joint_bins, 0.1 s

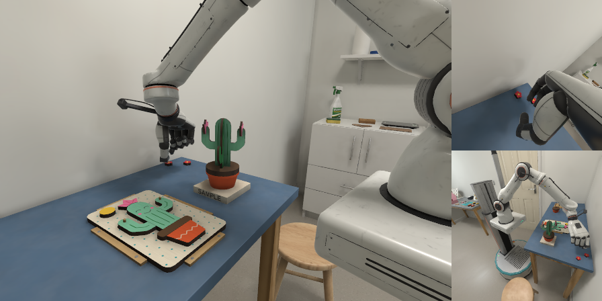R joints -19 41 92 -76 51 102, 753 101 51, 13 -3 -99, 65 -75 11, 20, tips 24 37 155, 24 96 157, 9 62 105, -14 57 94, -30 56 85. Torso joints 516. Base. Camera 40 518 319, 69 -66 -28, -69 -73 2

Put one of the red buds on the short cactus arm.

137 127 128 136 122 113 37 128 128 128 128 128 128 128 128 128 128 128 128 128 128 128 128 128 128 128
